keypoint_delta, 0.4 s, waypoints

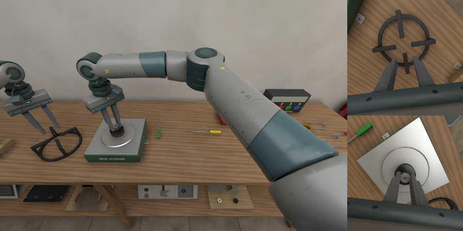R -249 431 436, 0 100 0, -64 0 -77, 23. L -545 452 443, 0 100 0, -71 0 -70, 42. Base. Head -15 40. Camera 540, 0 65 76, 100 0 0

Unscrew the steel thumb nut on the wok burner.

R500500500521501498479501501 L500500501501500498500500499 B500501500 E505500
